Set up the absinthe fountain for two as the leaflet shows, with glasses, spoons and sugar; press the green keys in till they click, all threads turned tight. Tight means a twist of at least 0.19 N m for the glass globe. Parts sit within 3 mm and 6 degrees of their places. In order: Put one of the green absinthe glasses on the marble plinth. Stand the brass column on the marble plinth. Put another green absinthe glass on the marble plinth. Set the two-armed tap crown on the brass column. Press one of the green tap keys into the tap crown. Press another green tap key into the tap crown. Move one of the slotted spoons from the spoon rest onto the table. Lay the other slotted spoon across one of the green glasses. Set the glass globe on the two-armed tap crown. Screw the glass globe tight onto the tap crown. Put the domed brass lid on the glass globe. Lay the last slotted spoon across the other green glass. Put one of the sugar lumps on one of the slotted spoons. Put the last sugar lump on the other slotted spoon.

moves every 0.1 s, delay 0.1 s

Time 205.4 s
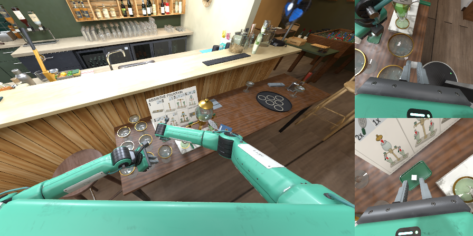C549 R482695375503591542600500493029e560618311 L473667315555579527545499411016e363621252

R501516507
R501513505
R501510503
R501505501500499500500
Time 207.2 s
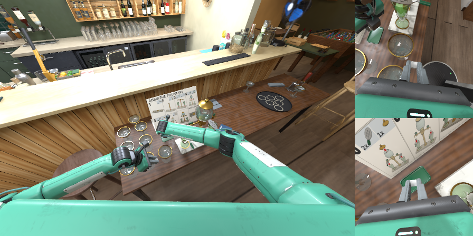C549 R483688377501591542600500496015e561617312 L473667315556579527545499411016e363621252

R513452490500497499500
R515453488500497500500
R519454485500497500500
R521454483500497500500
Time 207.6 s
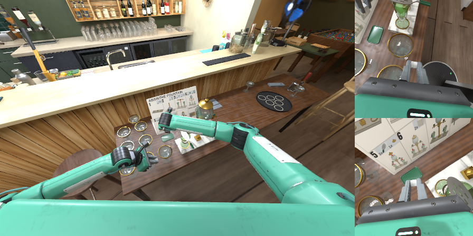C549 R489668373500590543600500500015e574610316 L473667315556579527545499411016e363621252

R524457482499496500500
R526459480499496500500
R528462479500497500500
R530465478500497500500e534482498 L502499500
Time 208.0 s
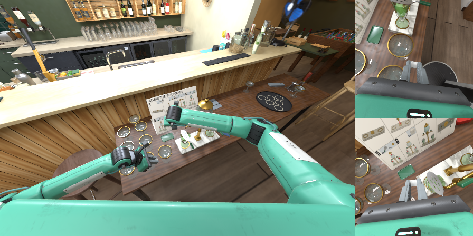C549 R499649365497590543600500506015e588603317 L473667315556579527545499411016e363621252

R533468477499496500500 L508498508
R536471477499496499500 L516497518
R538475477500496499500 L524496527
R541478477500495500500 L528495533500501500500
